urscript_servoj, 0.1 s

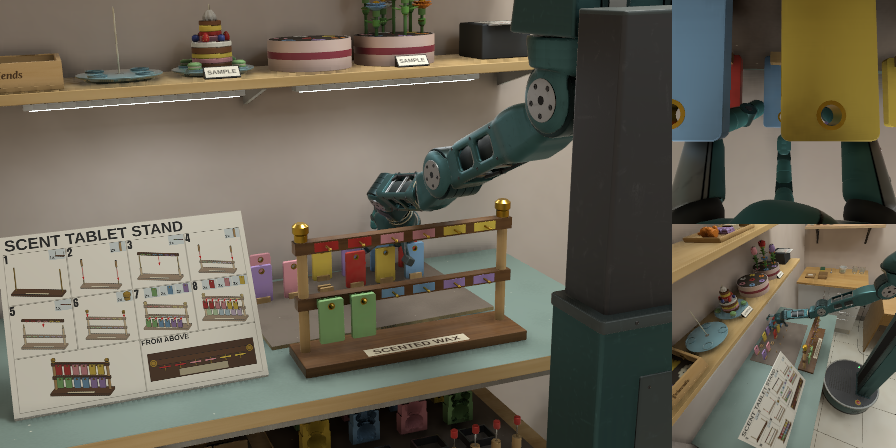R joints -6 55 22 -45 -55 -20, 803 9 87, 84 5 -55, 22 88 41, 49, tips 0 -34 153, 29 17 153, -27 16 151. Torso joints 643. Base. Camera -935 697 667, 91 -31 -28, -33 -94 -3
servoj([-0.1100, 0.9658, 0.3891, -0.7916, -0.9578, -0.3535])
rq_move(170)
set_thumb([0.000, -0.034, 0.153])
set_index([0.029, 0.017, 0.153])
set_middle([-0.027, 0.016, 0.151])
set_torso([0.643])
set_base([0.000, 0.000, 0.0000])

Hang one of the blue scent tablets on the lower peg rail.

servoj([-0.1094, 0.9613, 0.4458, -0.7571, -1.0070, -0.4128])
rq_move(202)
set_thumb([0.000, -0.026, 0.151])
set_index([0.019, 0.011, 0.150])
set_middle([-0.021, 0.013, 0.149])
